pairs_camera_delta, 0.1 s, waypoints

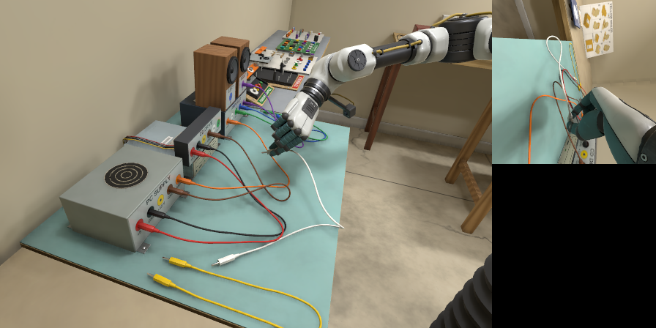R 68 -35 703, -67 60 44, -9 52 -85, 0, tips 14 36 124, 16 57 126, 6 45 64, -10 43 57, -22 42 52. Base. Camera 464, 6 -81 -59

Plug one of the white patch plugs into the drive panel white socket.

position x=+6 y=-6 z=+12 rotation rx=-0.5 ry=+1.1 rz=-1.3 grip=+1 thumb thumb_x=+2 thumb_y=+10 thumb_z=-3 index index_x=+2 index_y=-9 index_z=-3 middle middle_x=+0 middle_y=+0 middle_z=-1 ring ring_x=+0 ring_y=+0 ring_z=+0 little little_x=+0 little_y=+0 little_z=+1 | base forward=+0 left=+0 turn_left=+0.0
